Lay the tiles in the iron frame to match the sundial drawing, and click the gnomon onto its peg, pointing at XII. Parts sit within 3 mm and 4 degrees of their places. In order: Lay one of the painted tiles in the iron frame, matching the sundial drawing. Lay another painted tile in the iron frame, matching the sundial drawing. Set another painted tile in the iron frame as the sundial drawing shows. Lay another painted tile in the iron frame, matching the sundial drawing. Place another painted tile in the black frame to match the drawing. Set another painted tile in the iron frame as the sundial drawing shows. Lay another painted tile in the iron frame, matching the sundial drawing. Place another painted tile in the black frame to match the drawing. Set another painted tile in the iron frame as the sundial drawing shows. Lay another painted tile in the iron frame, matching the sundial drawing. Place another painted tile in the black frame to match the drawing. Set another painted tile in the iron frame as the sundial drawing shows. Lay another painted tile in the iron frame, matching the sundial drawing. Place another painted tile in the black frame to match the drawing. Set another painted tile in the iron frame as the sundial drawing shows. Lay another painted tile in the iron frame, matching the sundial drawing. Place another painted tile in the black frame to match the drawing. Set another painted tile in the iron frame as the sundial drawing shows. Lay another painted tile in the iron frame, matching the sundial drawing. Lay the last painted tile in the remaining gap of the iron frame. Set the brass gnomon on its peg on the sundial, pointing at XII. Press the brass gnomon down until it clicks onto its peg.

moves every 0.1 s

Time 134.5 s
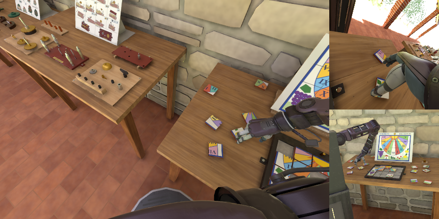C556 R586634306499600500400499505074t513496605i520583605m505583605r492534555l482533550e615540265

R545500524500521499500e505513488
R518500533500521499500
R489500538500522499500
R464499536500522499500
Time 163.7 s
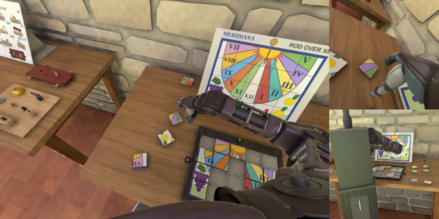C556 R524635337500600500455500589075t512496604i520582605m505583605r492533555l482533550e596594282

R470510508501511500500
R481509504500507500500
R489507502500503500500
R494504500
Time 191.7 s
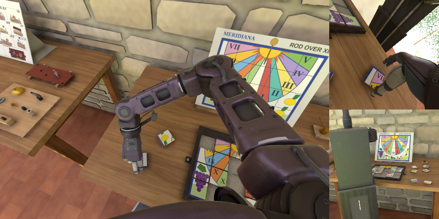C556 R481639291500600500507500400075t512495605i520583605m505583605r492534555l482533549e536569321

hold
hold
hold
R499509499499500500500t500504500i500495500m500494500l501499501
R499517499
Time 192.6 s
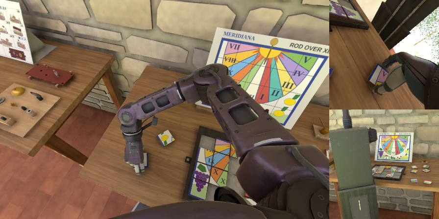C556 R482646291500600499508499400061t513501605i520575605m505575605r492534555l483533550e536574319

R499504499t500504500i500496500m500495500
Rt500504500i500496500m500495500
Rt500504500i500496500m500495500
Rt500499500i500496500m500500501
Rt500501500i501500500
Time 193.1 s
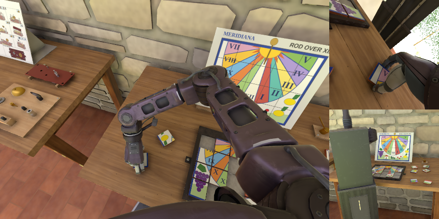C556 R481647291500600499508499400054t513504605i520571605m505571605r492534555l483533550e535575319

Rt500506500i500499500m500498500l500500499
Rt500512500i500497500m500495499r500500498l500500498
Rt501513500i499495500m500493499
Ri499494500r500500497l501500498
Rt501512499i499493499m500492498l501500498
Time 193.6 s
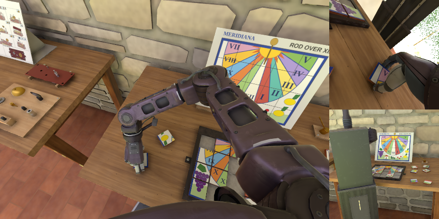C556 R481647291500600499508499400052t513506605i520571606m505570606r492534553l483533548e535575319

Rr500500498
R500495499t500511500i500494500m500494499r500500498l500500498
R500487499t500510499i500496500r500500498l500500498
R501478499500501500500t500510500m500496500r500500498e505483505
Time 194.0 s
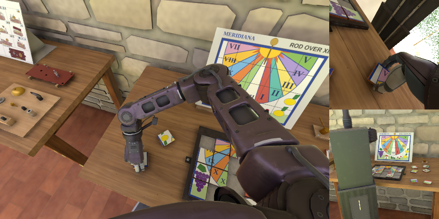C556 R482644291500600499508499400052t513505605i520570605m505570605r492534550l483533546e536574319

R504472499501504500500t500509500r500500498l500500498
R509472500501508500500i500496500r500501498l500501498
R514476500500512500500l500501499
R520484501500515500500i500497500
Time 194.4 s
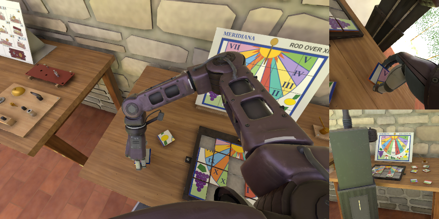C556 R485635291500600500498500400052t513505605i520570605m505570606r492534548l482533544e543567321

R524492501500518499500t500508500r500501499l500501500
R526498501500520499500
R527500501500521500500
R527500501500521500500e544494491
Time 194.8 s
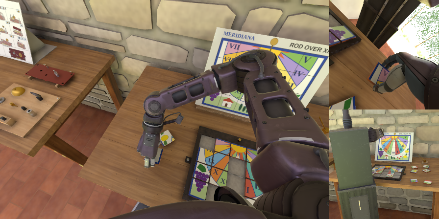C556 R496634292500600500470500405052t513505605i520570605m505570606r492535548l482534544e558565320

R527499501500521500500m500496499e542492489
R527499501500521500500e541491487
R526500501500521500500e541495484
R527500501500521499500
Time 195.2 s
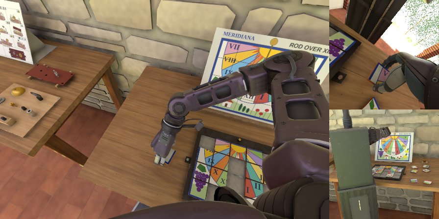C556 R506634292500600500445500417052t513505605i520570605m505570605r492535548l482534544e574562315

R527500501500521499500
R527500501500521500500
R526499501500520500500
R526499501500520500500
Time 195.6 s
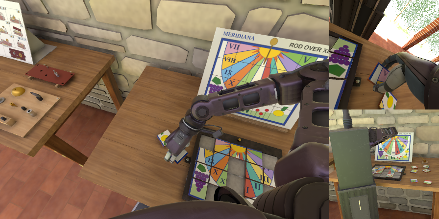C556 R516634293500600500424500435052t513505605i520570605m505570605r492535548l482534544e589561306

R526499501500521500500
R526500501500521500500
R527500501500521499500
R527500502500521499500
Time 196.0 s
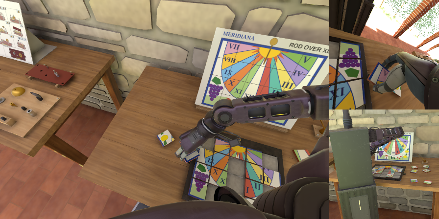C556 R526634294500600500411500455052t513505605i520570605m505570605r492535548l482534544e602560293

R526500502500521500500
R526500502500521500500
R526500501500521500500
R526499501500521499500
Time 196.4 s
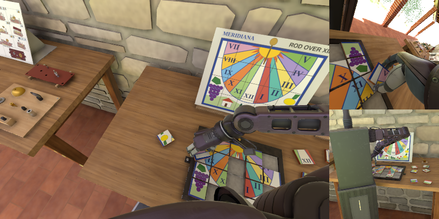C556 R537634294500600500401500485052t513505605i520570605m505570605r492535548l482534544e611559278

R527500502500521499500
R527500502500521500500
R527500502500521500500
R526499502500521500500
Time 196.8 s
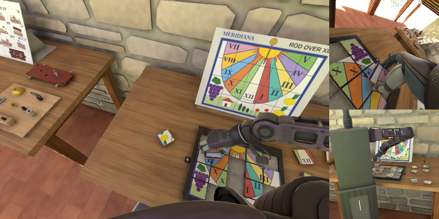C556 R548634295500600500401500513052t513505605i520570605m505570605r492535548l482534544e617557263

R526499502500521499500
R521500502500517499500
R511500501
R503500501500503500500
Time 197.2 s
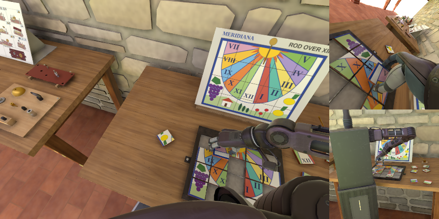C556 R555634296500600500405500531052t513505605i520570605m505570605r492535548l482534544e619556253

hold
hold
R509500500500508500500
R519500501500516500500
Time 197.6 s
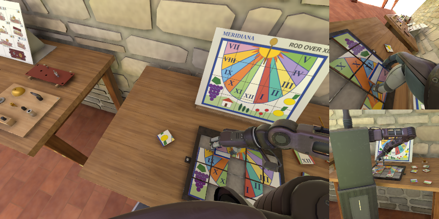C556 R557634296500600500407500537052t513505605i520570605m505570605r492535548l482534544e619555251

R526500501500521500500
R526499502500521500500
R526499502500521499500
R526500503500521499500e499498473
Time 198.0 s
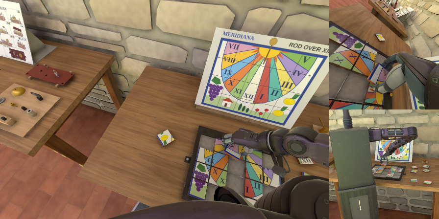C556 R566633297500600500419500558052t513505605i520570605m505570605r492535548l482534544e619553240

R526500502500521499500
R526500502500521500500
R526499503500521500500
R526500503500521500500
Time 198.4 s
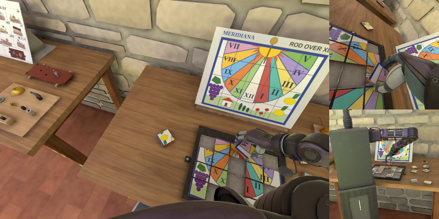C556 R578633297499600500441500580052t513505605i520570605m505570605r492535548l482534544e618553231

R525500503500521500500e494509476
R526500502500521499500t501508500i499496500m500496500e493514474
R526500502500521499500
R527500502500521499500
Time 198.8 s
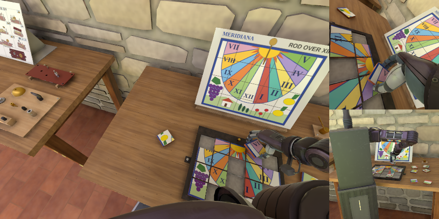C556 R588634298500600500465500594052t513505605i520570605m505570606r492535548l482534544e615558222

R526500502500521500500
R526499503500521500500
R526499503500521500500
R526499503500521499500e492519487
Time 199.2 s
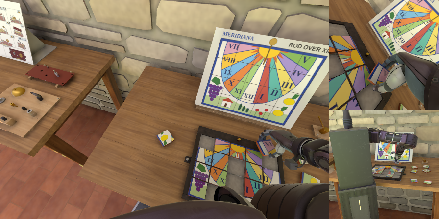C556 R599634299499600500492500600052t513505605i519570605m505570606r492535548l482534544e613562216

R526500503500521499500e492520488
R526500503500521499500e492521491
R527500503500521499500
R526500502500521499500
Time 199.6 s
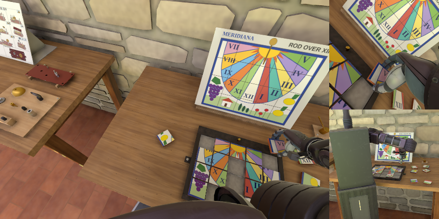C556 R608634300500600500517500599052t513505605i519570605m505570606r492535548l482534544e610570213

R526499502500521500500
R526499503500521500500
R524499503500519499500
R521500503500517499500
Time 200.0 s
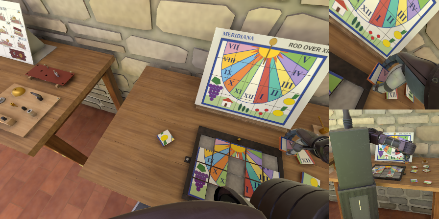C556 R619634300500600500545500589052t513505605i519570605m505570606r492535548l482534544e608575213

R515500502500513499500
R511500501500509500500
R506499501500505500500e499505502
R503499501500503499500
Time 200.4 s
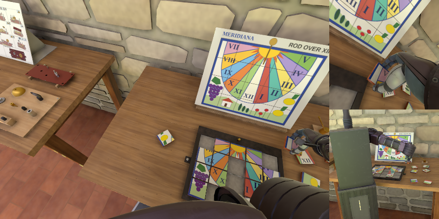C556 R624634301499600500555500584052t513505605i519570605m505570606r492535548l482534544e608577214

Rt499508500
hold
hold
hold
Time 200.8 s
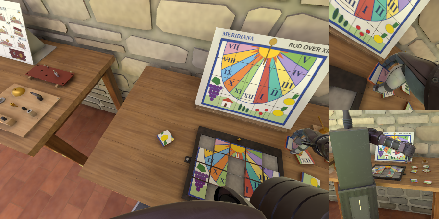C556 R624634301500600500555500583052t512505605i519570605m505570606r492535548l482534544e608578214

hold
R498499501
hold
hold
R498500501
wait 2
B500503502
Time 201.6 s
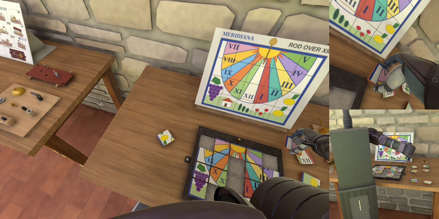C556 R623634301500600500555500583052t512505605i519570605m505570606r492535548l482534544e608578214

B499513508
B499527518
R496497500500500500500 B498541527
B497552534
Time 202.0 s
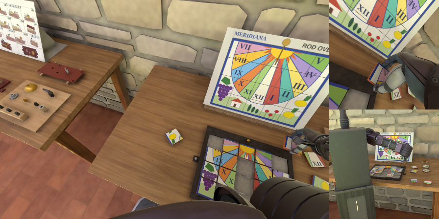C556 R622634301500600500555500583052t512505605i519570605m505570606r492535548l482534544e606578214

B495560539
R499500500 B495564542
B495564542
B496562540
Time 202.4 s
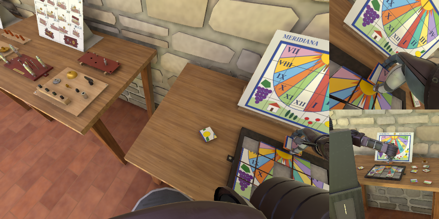C556 R623634301500600500555500583052t512505605i519570605m505570606r492535548l482534544e608578214

B496554535
B497545530
Rt501508500i500497500 B498532521
B499518512
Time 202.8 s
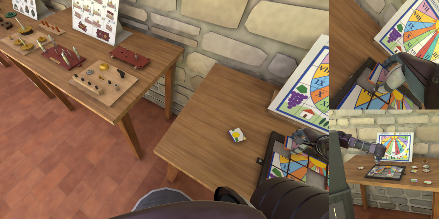C556 R624633301500600500556500583052t512505605i519570605m505570606r492535548l482534544e608578215

hold
hold
hold
hold
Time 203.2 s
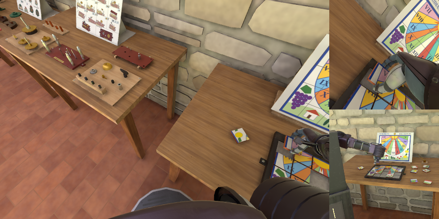C556 R623634301499600500555500583052t513505605i520570606m505570606r492535548l482534544e607578215

hold
hold
hold
hold
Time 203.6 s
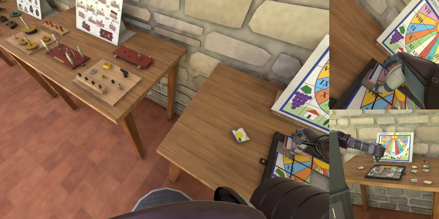C556 R623634301500600500555500583052t513505605i520570606m505570606r492535548l482534544e608578214

R499502500
R499504499
R499508498
R500510497500501500500
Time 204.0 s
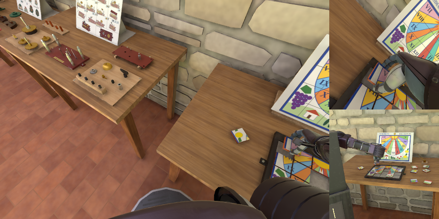C556 R623635300500600500555500583052t513505605i520570606m505570606r492535548l482534544e608578214

R500510498
R500508499
R499504500
hold
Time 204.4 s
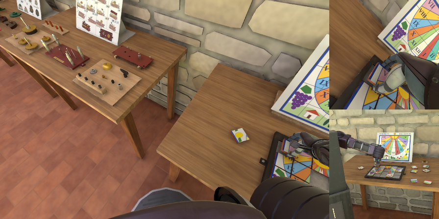C556 R624639300500600500556500583052t513505605i520570606m505570606r492535548l482534544e607580214

hold
hold
R498504503494500497500
R497508504489500495500
R496509505489500494500
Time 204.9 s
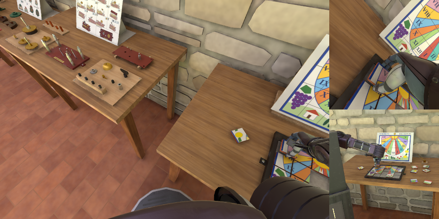C556 R624640300503600494556504583052t513505605i520570606m505570606r492535548l482534544e609579218

R497507504492500495500
R498504502
R499502501498500499500
R498501501
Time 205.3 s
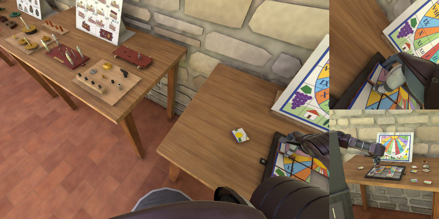C556 R623642301507599487556507582052t513505605i520570606m505570606r492535548l482534544e610579221

R498500503
hold
hold
hold
Rt500506500m500497500
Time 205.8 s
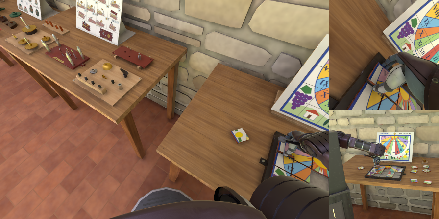C556 R623643301507599487557507582052t513505605i520570605m505570606r492535548l482534544e611579222

Rt500502500i500499500m500499500
Rt500499500i500501500m500501500
Rt500497500i500504500m500503500
Rt500495500i500505500m500505500
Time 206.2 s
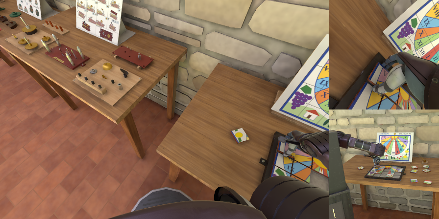C556 R623643301507599487557507582055t513503605i520571605m505571606r492535548l482534544e611579222

Rt500496500
Rt500499500i500504500
hold
R499499500
R499495500
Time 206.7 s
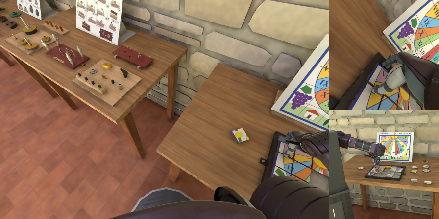C556 R623642301507599487556507582062t513501605i520576606m505575606r492535548l482534544e611579222

R499491501i500502500m500503500r500500501l500500501e500499499
R499490501i500501500r500498502l500499503e500499499
R499491501m500502499r500499505
hold
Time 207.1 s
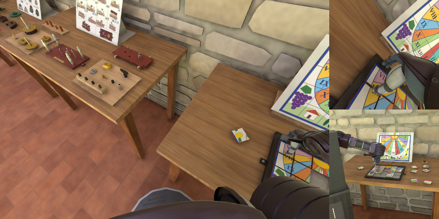C556 R623640301507599487556507582064t513501605i520577606m505578606r492534549l482534545e611578222

R499497500r500500503l501499502
R499499500r500500502l501499502
hold
Rr500500502l500500502
R498498501500499500500t500494500i500506500m500505500
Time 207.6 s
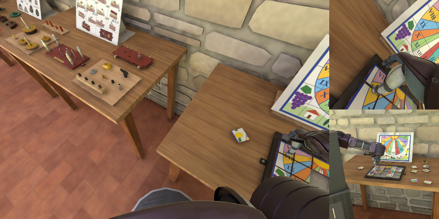C556 R623639301506599487556507582064t513501605i520577606m505578605r492534554l483532548e611578222

R497495501502497501500
R495492502503493502500l500500501
R493490502505489503500t500499500
R491490502506485504500
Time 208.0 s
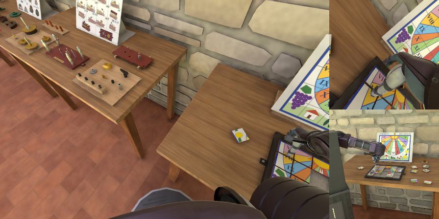C556 R622636302505599490550506587075t513495605i520583606m505583605r492534555l482533550e611577219

R489491503507482504500
R489494504506480504500e501488493
R488497505504480504500
R488499505503480503500
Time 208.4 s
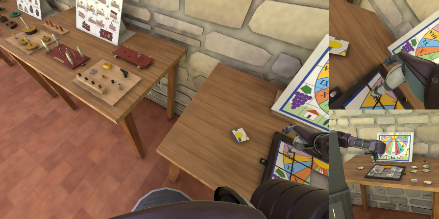C556 R618634303501600499526501596075t513496605i520583606m505583605r492534555l482533550e611572217

R488499505501480501500
R488500505500480500500
R487500505500480500500
R488500505500480500500e507485514
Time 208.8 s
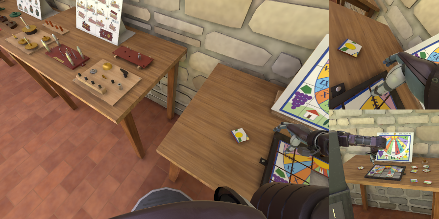C556 R613634305500600500500500600075t513496605i520583606m505583605r492534555l482533550e614564220

R488500505500480500500e506488514
R487500505500479500500e505492514
R487500504500480500500e503499511
R487499505500479500500
